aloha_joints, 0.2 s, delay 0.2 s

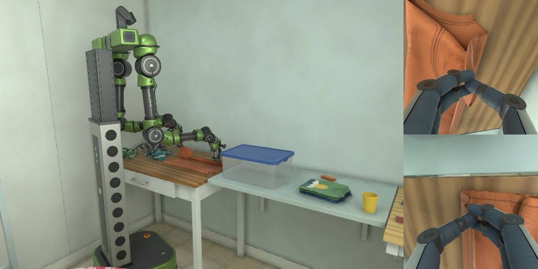R joints 6 -5 95 34 -43 137, 550 -218 845, 26 8 -96, -90 -35 -27, 0, tips 0 1 140, 12 3 144, -12 3 144. L joints -39 -13 113 -50 -74 -110, 436 81 908, 27 7 -96, 85 45 27, 0, tips 0 0 140, 12 -3 143, -12 -3 144. Torso joints 713. Base. Camera -574 -1734 1400, 54 82 -20, 83 -55 -2
[-0.675, -0.219, 1.967, -0.875, -1.294, -1.921, 0.00, 0.000, 0.000, 0.140, 0.012, -0.003, 0.143, -0.012, -0.003, 0.144, 0.113, -0.082, 1.654, 0.586, -0.742, 2.384, 0.00, 0.000, 0.001, 0.140, 0.012, 0.003, 0.144, -0.012, 0.003, 0.144, 0.713, 0.000, 0.000, 0.000]

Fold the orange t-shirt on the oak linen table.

[-0.857, -0.301, 1.919, -1.035, -1.335, -1.673, 0.00, 0.000, -0.012, 0.133, 0.012, 0.009, 0.137, -0.012, 0.009, 0.137, 0.155, -0.160, 1.662, 0.777, -0.647, 2.177, 0.00, 0.000, 0.015, 0.131, 0.012, -0.009, 0.138, -0.012, -0.011, 0.137, 0.713, 0.000, 0.000, 0.000]
